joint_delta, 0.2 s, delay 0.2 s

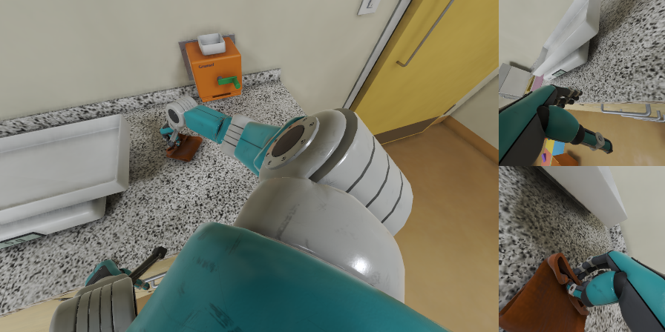R joints 38 34 -17 52 47 -50 -17, 433 -297 39, -1 -1 -100, 100 8 -1, 10, tips 10 20 81, 14 40 82, 3 41 82, -8 36 80, -18 37 72. L joints 10 12 -49 132 -15 -104 44, 254 18 100, 0 0 -100, -100 0 0, 63, tips 10 8 81, 14 -69 82, 3 -70 83, -8 -70 80, -19 -69 68. Torso joints 498. Camera 56 -65 476, 24 -49 -84, -90 -44 0

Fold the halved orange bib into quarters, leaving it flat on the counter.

R573469483446479486504503t500497500i500502500m500502500r500500500l500500500 L500500499500499500500500
